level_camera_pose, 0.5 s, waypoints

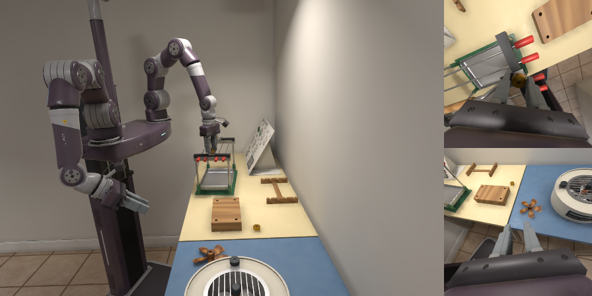R -271 413 739, 72 64 27, 35 0 -94, 26. L -72 388 1220, 0 100 1, -63 1 -77, 34. Base. Camera 631, -2 30 95, 100 5 0
R432603435572564527535500406026 L482597555500600501437501423034 B500500500

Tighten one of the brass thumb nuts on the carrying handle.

L482597555500600500433501425000
